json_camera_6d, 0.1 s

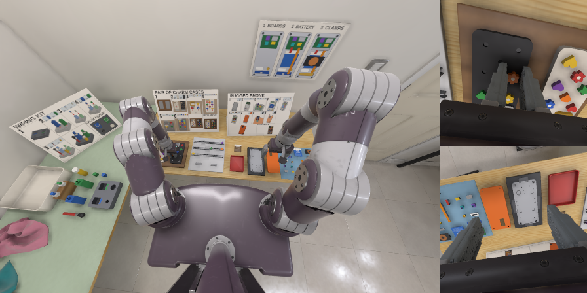R 264 44 728, 0 49 87, -100 -5 3, 94. L -308 56 961, 0 49 87, -100 -6 4, 22. Base. Camera 1709, 0 -48 -88
{"right": {"position": [0.264, 0.044, 0.728], "rotation": [-0.059, 0.873, -0.485, -0.998, -0.052, 0.028], "gripper": 0.094}, "left": {"position": [-0.308, 0.056, 0.961], "rotation": [-0.075, 0.872, -0.484, -0.997, -0.065, 0.038], "gripper": 0.022}, "base": [0.000, 0.000, 0.000]}

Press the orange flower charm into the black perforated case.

{"right": {"position": [0.264, 0.045, 0.727], "rotation": [-0.059, 0.873, -0.484, -0.998, -0.052, 0.028], "gripper": 0.094}, "left": {"position": [-0.308, 0.056, 0.960], "rotation": [-0.078, 0.870, -0.486, -0.997, -0.067, 0.039], "gripper": 0.030}, "base": [0.000, 0.000, 0.000]}
